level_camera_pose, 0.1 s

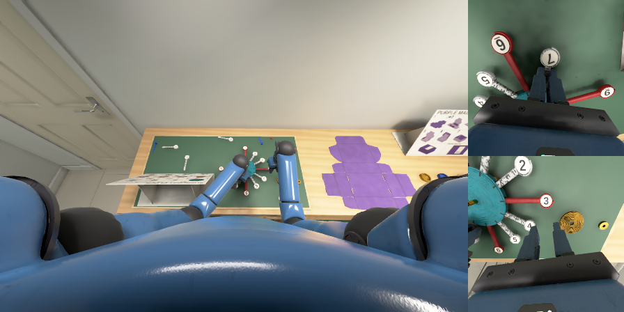R 219 793 339, 0 100 0, 98 0 18, 28. L 26 862 302, -3 100 -4, -86 0 51, 10. Base. Head 0 62. Camera 909, 0 88 47, 100 0 0
R555698335500600500598500518028 L506716326497600496414500551010 B500500500 E500500

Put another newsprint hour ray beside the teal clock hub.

L506715326497600496414500551028
